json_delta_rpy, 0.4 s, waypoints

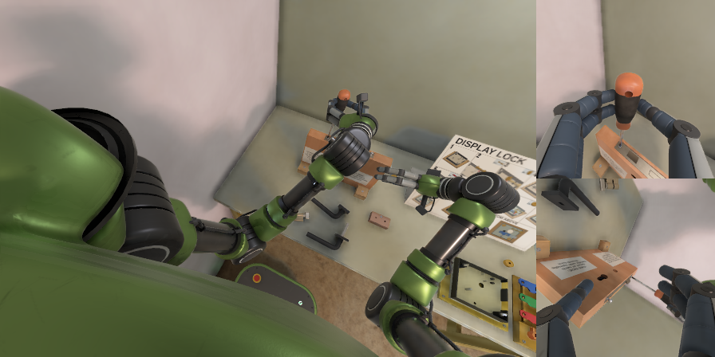R 547 -138 232, 6 91 -41, -47 39 79, 90, tips 0 -54 145, 12 53 147, -12 53 146. L 631 65 364, 79 53 -29, 56 -83 0, 25, tips 0 23 145, 12 -20 145, -12 -20 145. Base. Camera 91 28 825, 43 22 -88, 46 -89 0

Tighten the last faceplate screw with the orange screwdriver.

{"right": {"position": {"x": 0.1, "y": 0.6, "z": 0.0}, "rotation": {"roll": -0.1, "pitch": 0.0, "yaw": 0.0}, "thumb": {"thumb_x": 0.0, "thumb_y": -0.5, "thumb_z": 0.0}, "index": {"index_x": 0.0, "index_y": -0.4, "index_z": 0.0}, "middle": {"middle_x": 0.0, "middle_y": -0.4, "middle_z": 0.0}}, "left": {"position": {"x": -0.1, "y": 2.1, "z": -2.8}, "rotation": {"roll": -0.2, "pitch": 0.5, "yaw": -6.5}, "grip": 0.08, "thumb": {"thumb_x": 0.0, "thumb_y": -31.0, "thumb_z": -16.0}, "index": {"index_x": 0.0, "index_y": 22.4, "index_z": -8.4}, "middle": {"middle_x": 0.0, "middle_y": 22.0, "middle_z": -8.0}}, "base": {"forward": 0.0, "left": 0.1, "turn_left": 0.0}}
